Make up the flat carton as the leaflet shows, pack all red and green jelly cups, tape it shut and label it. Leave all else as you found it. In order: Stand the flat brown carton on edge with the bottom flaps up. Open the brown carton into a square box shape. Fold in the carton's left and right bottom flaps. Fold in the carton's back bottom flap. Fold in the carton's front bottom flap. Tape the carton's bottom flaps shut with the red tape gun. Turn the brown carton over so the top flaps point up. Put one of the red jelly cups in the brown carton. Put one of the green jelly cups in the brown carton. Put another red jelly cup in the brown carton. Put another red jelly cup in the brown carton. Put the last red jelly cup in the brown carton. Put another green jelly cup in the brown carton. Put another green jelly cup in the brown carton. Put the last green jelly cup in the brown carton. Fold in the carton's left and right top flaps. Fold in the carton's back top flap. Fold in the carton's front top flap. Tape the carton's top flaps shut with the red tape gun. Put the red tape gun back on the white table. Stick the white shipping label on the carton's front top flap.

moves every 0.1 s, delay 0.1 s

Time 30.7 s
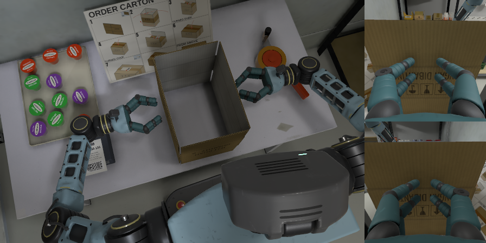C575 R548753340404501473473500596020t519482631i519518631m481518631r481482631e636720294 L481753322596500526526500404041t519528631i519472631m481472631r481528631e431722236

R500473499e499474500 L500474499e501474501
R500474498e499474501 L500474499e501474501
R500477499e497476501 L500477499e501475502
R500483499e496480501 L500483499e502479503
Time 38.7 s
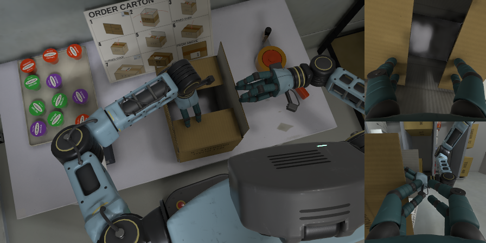C575 R544723326403503474497400499009t519487631i519513631m481513631r481487631e646699286 L504755328501600501542500409110t518563631i519437631m481436631r481564631e444694280

Lm500501501
R498500500 Li500500499
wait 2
Lt501500500r500495501
R499499499 Lm500501500
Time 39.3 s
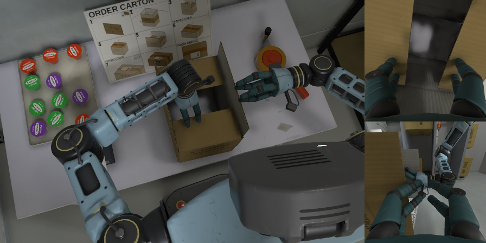C575 R543723326403503474497400499009t519487631i519513631m481513631r481487631e646699286 L504755328501600501542500409111t519564631i519437630m481436631r481563631e444694280

Li500500501
R495500497
R486504492500502500500 Lm500502501
R476507488
R471509487500502500500 Lt499500501
R470510489501501498500
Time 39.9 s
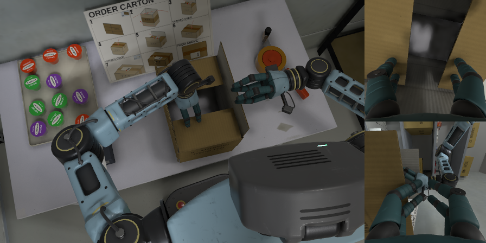C575 R538724324403503476497400499008t519488631i519513631m481513631r481488631e643703285 L504755328501600501542500409111t519564631i519437631m481436631r481563631e444694280

R471513491502500492500t500498500
R475519492504500485500t500496501 Lt500499500
R481529494506500476500t500494501r500495501 Lt500499500i500503501m500504501r500495501
R490538496507501470500t500493502r500494502 Lt500495502i500509503m500510503r500491503
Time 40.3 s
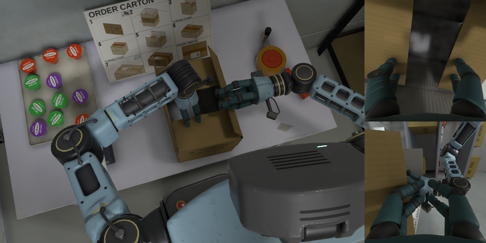C575 R528731321405518476483402495005t518491630i519513631m481513631r481491630e641704290 L504755327501600501542501409110t518563632i519437631m481436631r481562631e444694280

R499543499508501466500t500492502r500493502 Lt500491503i500516504m500516504r500485504
R506542502509501465500t500491503r500492502 Lt500492502i500514503m500514503r500487503
R509535503509500467500r500493502
R509526503507500473500t500493503r500493502 L500502497499500500500i500507501r500494501
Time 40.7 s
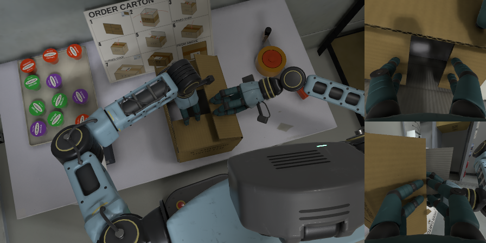C575 R529744321417551479450414488008t519488630i519513631m481513631r481488630e641698299 L504755328501600501542501409095t518556634i519445634m481444633r481554634e444694280

R506516502505501482500 Lt500501499i500502500m500502500r500499500
R504509501t500493502 Lt500503499i500498500m500499500r500502500
R501504499501500496500t500492502r500494502 Lt500504498i500496499m500497499r500504499
R501502499 Lt500507498i500489497m500490497r500511497
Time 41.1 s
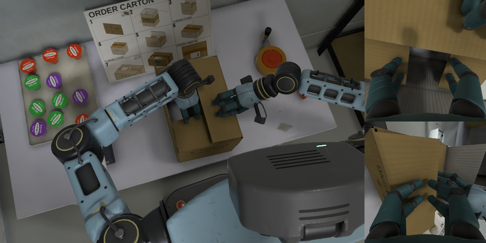C575 R531749322428568483434426484008t519488630i519513631m481513631r481488630e640697302 L504755328501600501542501409095t518557633i519446634m481445633r481553634e444694280

Rt500492503r500493503 Li500489496m500489497r500513496
Rt500492503 Li500489496m500489497r500513496
Rt500492503 Li500492497m500492498r500510497
hold
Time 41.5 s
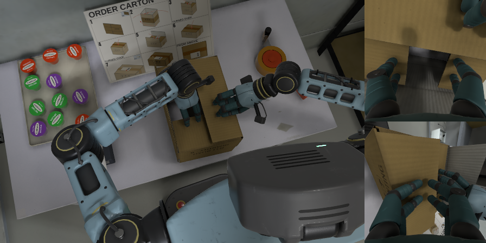C575 R531749322429568483434427484009t519487631i519513631m481513631r481487631e640697302 L504755328501600501542500409111t519563631i519436630m481436631r481565630e444694280

Li500501501r500503499
R500503499 L500499498t500491499i500513501m500510500r500488501
R500505499500499500500 L500494498t500489500i500516502m500513501r500485502
R500507499 L501481499501502497500t500488500i500514501m500514501r500485501
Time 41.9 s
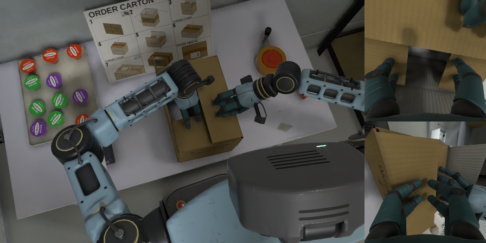C575 R531749322429568483434427484010t519487631i519513631m481513631r481486632e640697302 L504755327501600501542500409105t519559631i519438630m481436630r481564630e444694280

R500509499r500495501 L503459500504507490500t500488500i500513500m500513500r500487500
R500509499500499500500 L504440499506511482500t500488500i500512500m500512500r500488500
R500509499 L501433496508513477500t500488500i500512500m500512500r500488500e467483481
R500507499 L494438491509512474500t500488500i500512500m500512500r500487500
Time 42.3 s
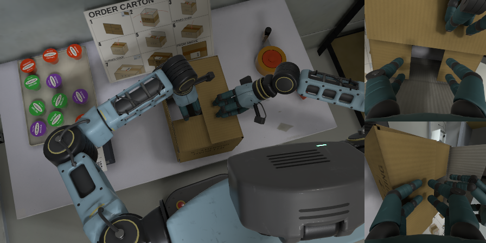C575 R532751322429568482434427483010t519487631i519513631m481513631r481487631e639698302 L505741328514599505534500406074t519544631i519454631m481452631r481548631e436689276

R500506499 L484450484509508471500t500488500i500512500m500512500r500488500
L475463477509505467500t500488500i500512500m500512500r500488500
Rt500492502 L467476473509502465500t500488500i500512500m500512500r500488500
Rt500491502 L464487471509501464500t500488500i500512500m500512500r500488500
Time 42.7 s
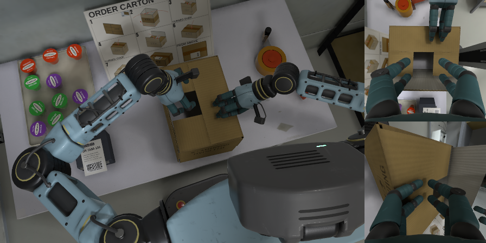C575 R532752322429568482434427483008t519489631i519513631m481513631r481488631e639698302 L499723321552584514525500403043t519528631i519469631m481467631r481533631e421688256

L463496471509500464500t500495500i500512500m500512500r500488500
Rt500490502r500492502 L465504473509500464500t500495500i500507500m500512500r500489500
L468510477509500465500t500497500i500505500m500505500r500495500
L476518483509499465500i500504500m500505500r500495500
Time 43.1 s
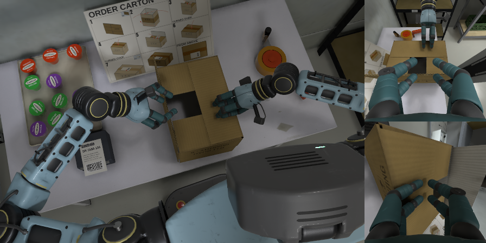C575 R531752322429568482434427483008t519488630i519513631m481513631r481488630e639698302 L489722313579558520524500403026t519521631i519479631m481479631r481522631e415685230

Rt500490503r500492503 L490528491509499465500t500490496i500515495m500514495r500486495
L506532498508499469500t500499500i500502500m500502500r500498500
Rt500489503 L523523505505499479500
Rr500491503 L534512508e514525511
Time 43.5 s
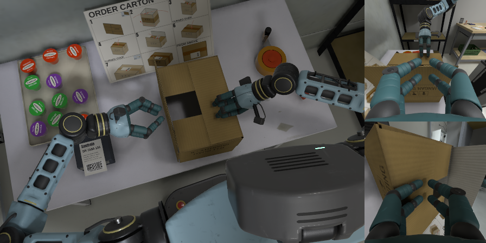C575 R531752322429568482434427483009t519488630i519513631m481513631r481488631e639698302 L486730310595522524525500403013t519515630i519486630m481486630r481514629e420696226

L540506510
Rt500489503 L540508510
R500504499r500491503 L539513509
L536518509
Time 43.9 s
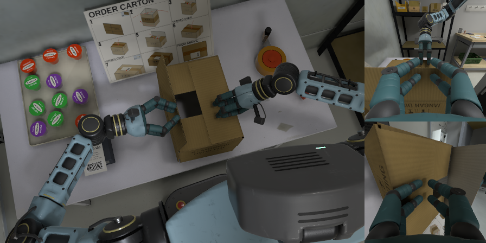C575 R532752322429569482434427483009t519487631i519513631m481513631r481487631e639698302 L499733313595517525525500403020t519518631i519482631m481483631r481518631e424702231

L533523508m500498501
Rt500490503 L530525507
L528524507
L528522506
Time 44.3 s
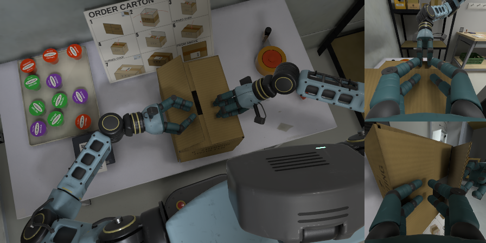C575 R532752322430569482433427483010t519487631i519513631m481513631r481487631e639698302 L509740316595517525525500403020t519518631i519482631m481483631r481518631e430709236

Rt500490504 L527520506r500501501
L525519506m500498501
L520520505m500498501e514510511
R499501498 L514518504
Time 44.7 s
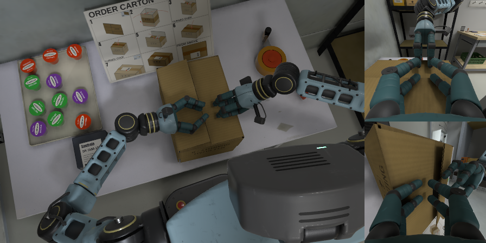C575 R532752322429569482434427483009t519487631i519513631m481513631r481487631e639698302 L518747318595517525525500403020t519518631i519482631m481482631r481518631e436714239

R499493498
R503484499500500500500 L503506501
R512475502501500499500
R519472504501500498500t500500499r500502499
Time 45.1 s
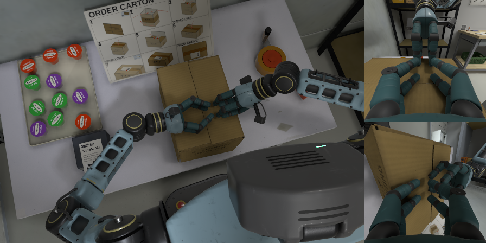C575 R532749322430569482433427483018t519479634i519513631m481513631r481480633e640695302 L521750319595517525525500403020t519518631i519482631m481482631r481519632e437715241

R517479503501500498500t500507497r500506498
R510488502t500509497r500507498
R504495500 L500501499m500499500r500499499
hold
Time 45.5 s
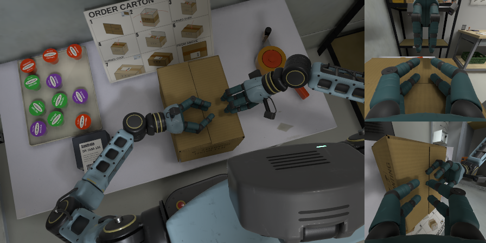C575 R537742323431571483432429482012t519485632i519513631m481513631r481485632e644690302 L521750319595517525525500403020t519518631i519482631m481482632r481519632e437715241

hold
hold
Lr500499500
hold
R501501500
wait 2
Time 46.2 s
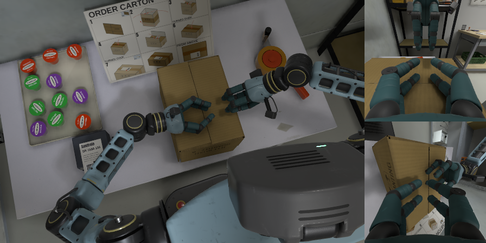C575 R538742324431570483432429482010t519487631i519513631m481513631r481486631e644690302 L521750319595517525525500403020t519518631i519482631m481481631r481518631e437715241

Lm500500499
hold
hold
R525504505503498494500t500491499i500510500m500510500r500491499
R549510511506496488500t500479499i500522500m500522500r500479499
